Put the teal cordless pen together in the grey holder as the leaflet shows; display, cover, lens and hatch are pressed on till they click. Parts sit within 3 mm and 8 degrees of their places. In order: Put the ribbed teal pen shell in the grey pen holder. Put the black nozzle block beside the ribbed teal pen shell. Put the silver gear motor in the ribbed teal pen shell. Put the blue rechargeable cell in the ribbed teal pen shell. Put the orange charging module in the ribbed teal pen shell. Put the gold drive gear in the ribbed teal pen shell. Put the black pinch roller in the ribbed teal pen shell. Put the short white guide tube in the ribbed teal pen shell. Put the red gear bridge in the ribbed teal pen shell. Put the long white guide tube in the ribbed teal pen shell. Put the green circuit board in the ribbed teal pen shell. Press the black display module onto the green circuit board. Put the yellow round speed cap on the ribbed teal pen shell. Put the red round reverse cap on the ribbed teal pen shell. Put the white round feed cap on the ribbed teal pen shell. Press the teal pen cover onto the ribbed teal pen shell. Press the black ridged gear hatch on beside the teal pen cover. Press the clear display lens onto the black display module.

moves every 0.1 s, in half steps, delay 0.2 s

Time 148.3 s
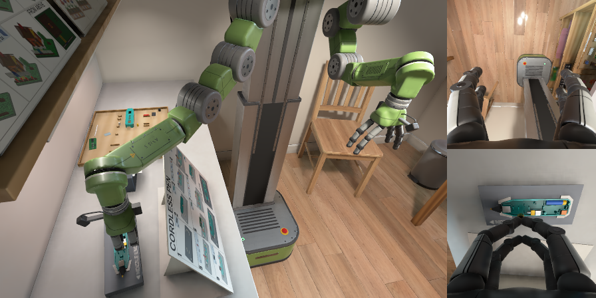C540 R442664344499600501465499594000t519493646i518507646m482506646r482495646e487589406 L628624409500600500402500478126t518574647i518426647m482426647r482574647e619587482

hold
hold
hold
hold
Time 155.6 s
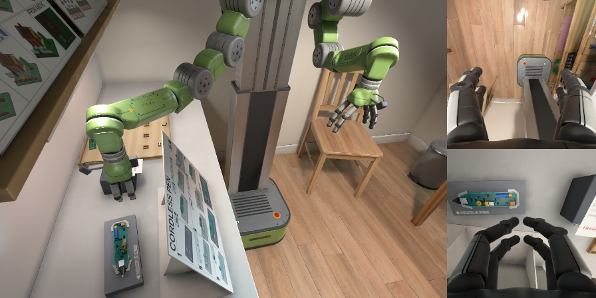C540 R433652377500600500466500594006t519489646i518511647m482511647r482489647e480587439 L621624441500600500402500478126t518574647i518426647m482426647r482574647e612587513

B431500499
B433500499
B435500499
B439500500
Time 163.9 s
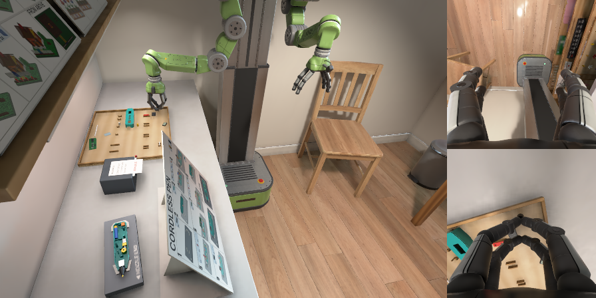C540 R422675546499600501600501495000t519493646i518507646m482506646r482495646e499613554 L605624509500600500402500479126t518574647i518426647m482426647r482574647e597587581

R493412471501532498500
R486424442501534498500
R479444413500538500500
R474466396500538500500
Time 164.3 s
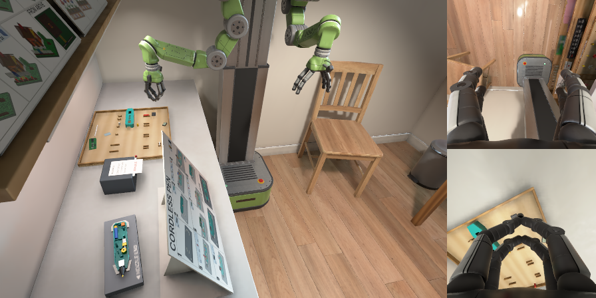C540 R421661543499600501598501479000t519493646i518506646m482506646r482495646e497610554 L605624509500600500402500479126t518574647i518426647m482426647r482574647e597587581

R473484390498538499500
R472494387498538499500
R474498388498538499500
R474498388497538501500
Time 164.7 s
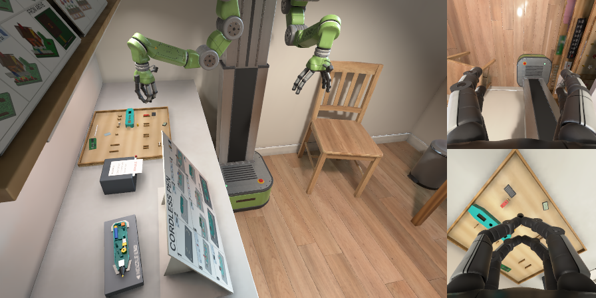C540 R416653522499600501588501453000t519493646i518506646m482506646r482495646e486608549 L605624509500600500402500479126t518574647i518426647m482426647r482574647e597587581

R474498388497538501500
R473498390499538502500
R475498391499538502500
R475498394497538501500
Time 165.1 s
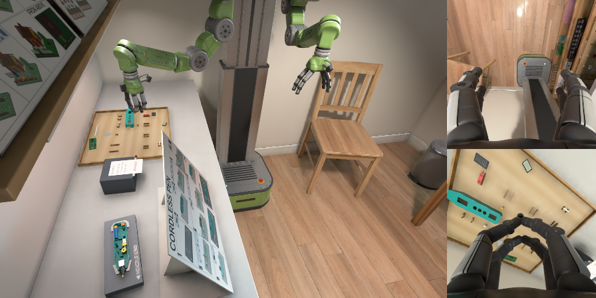C540 R410653495500600502569501428000t519493646i518506646m482506646r482495646e474606538 L605624509500600500402500479126t518574647i518426647m482426647r482574647e597587581

R477498402497534501500
R479496413496530502500
R483496426496526502500
R485498439499522502500
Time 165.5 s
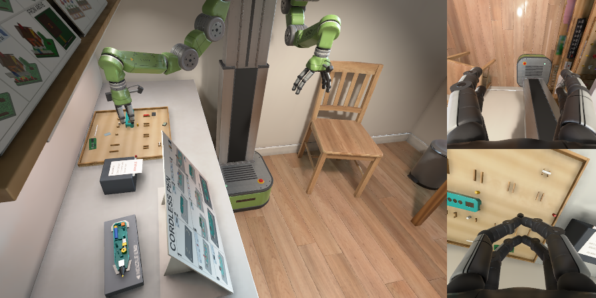C540 R405653476501600503550502414000t519493646i518506646m482506646r482495646e463600523 L605624509500600500402500479126t518574647i518426647m482426647r482574647e597587581

R488498453499518502500
R494498474
hold
R501498503497500501500
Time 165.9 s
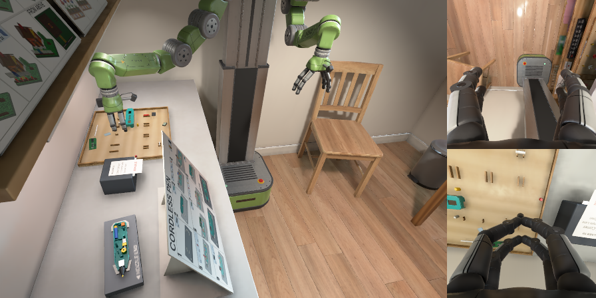C540 R402653461501600502534502406000t519493646i518506646m482506646r482495646e457593513 L605624509500600500402500479126t518574647i518426647m482426647r482574647e597587581

hold
hold
B503500500
B509500500
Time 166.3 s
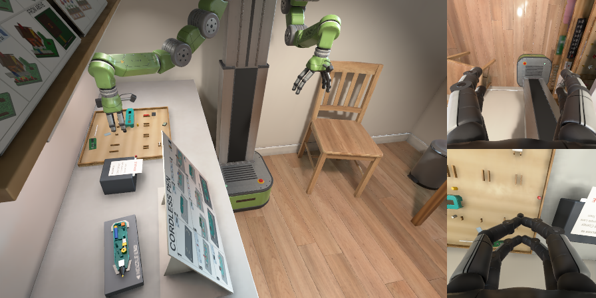C540 R401653460500600501534501406000t519493646i518506646m482506646r482495646e457592513 L605624509500600500402500479126t518574647i518426647m482426647r482574647e597587581

B516500500
B522500500
B528500500
B533500499
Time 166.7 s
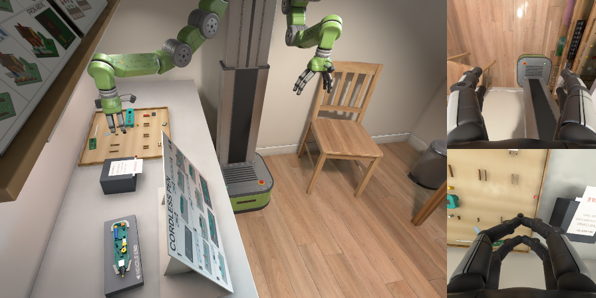C540 R402652457500600501534501406000t519493646i518506646m482506646r482495646e458592510 L606623505500600500402500479126t518574647i518426647m482426647r482574647e597587577

B539500499
B544500500
B548500500
B551500500
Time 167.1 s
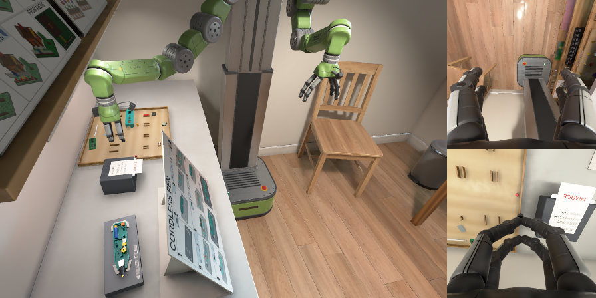C540 R405653444500600501534501406000t519493646i518506646m482506646r482495646e461592496 L609624492500600500402500479126t518574647i518426647m482426647r482574647e600587564

B555500499
B558501499
B560501499
B561500500
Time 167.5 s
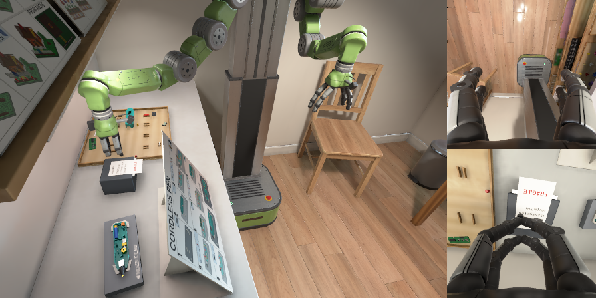C540 R410653420500600501534501406000t519493646i518506646m482506646r482495646e465592475 L614624468500600500402500479126t518574647i518426647m482426647r482574647e605587543

B561500500
B561500500
B560500499
B559500499
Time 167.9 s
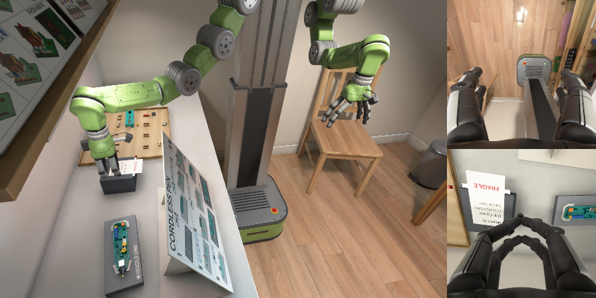C540 R415653395500600501534501406000t519493646i518506646m482506646r482495646e471592450 L620624442500600500402500479126t518574647i518426647m482426647r482574647e610587518

B557501500
B554501500
B549500500
B545500499
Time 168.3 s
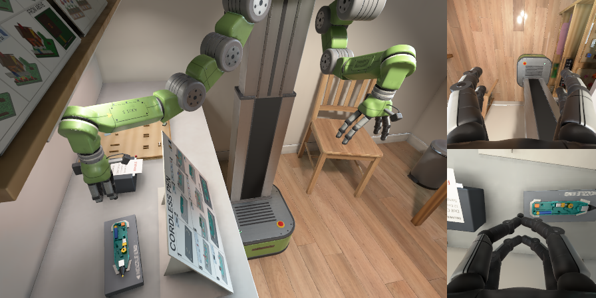C540 R420653371500600501534501406000t519493646i518506646m482506646r482495646e476592426 L625624418500600500402500479126t518574647i518426647m482426647r482574647e616587493

B541500499
B536500500
B530500500
B525500500
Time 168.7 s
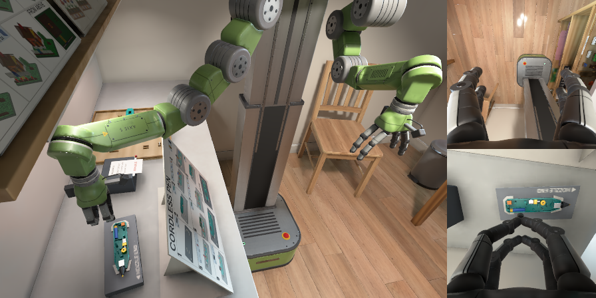C540 R424653355500600501533501406000t519493646i518506646m482506646r482495646e480592407 L628624401500600500402500480126t518574647i518426647m482426647r482574647e620587474

B519500500
B512500500
B505500500
hold
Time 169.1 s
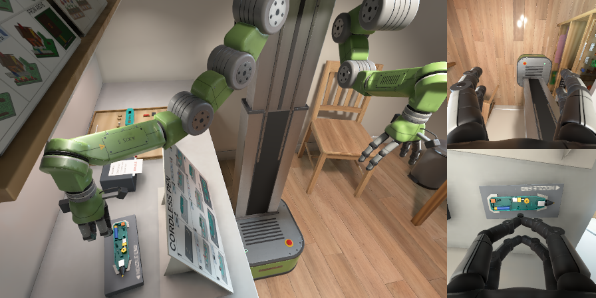C540 R426653343500600501534501406000t519493646i518506646m482506646r482495646e482592396 L631624390500600500402500480126t518574647i518426647m482426647r482574647e622587463

hold
hold
hold
hold
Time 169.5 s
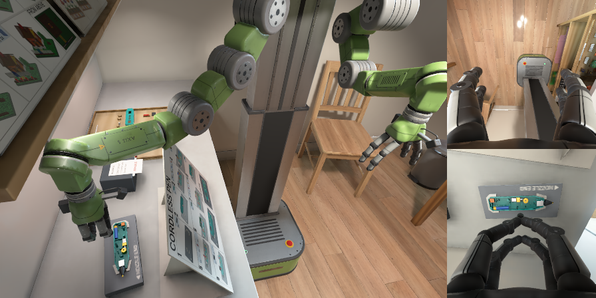C540 R426653343500600501533501406000t519493646i518506646m482506646r482495646e483592395 L630624390500600500402500480126t518574647i518426647m482426647r482574647e623587462

hold
hold
hold
hold
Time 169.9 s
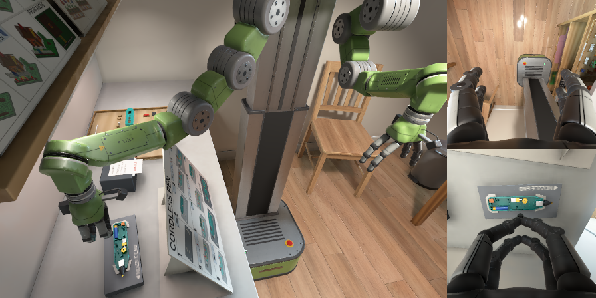C540 R426653343500600501534501406000t519493646i518506646m482506646r482495646e483592395 L631624389500600500402500480126t518574647i518426647m482426647r482574647e623587462

R506514499
R511534495498498499500
R511546495
R508546496
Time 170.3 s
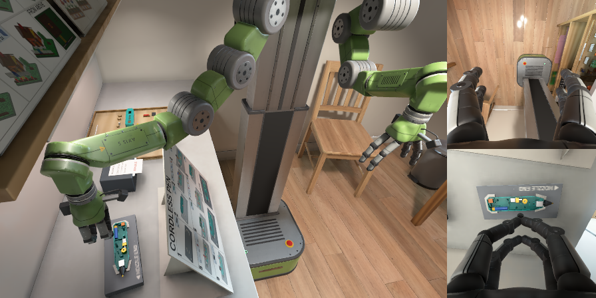C540 R427655342501600501534501406000t519493646i518506646m482506646r482495646e483592395 L631624390500600500402500480126t518574647i518426647m482426647r482574647e623587462

R507540497499500502500
R506532499
R504526501
R504520501
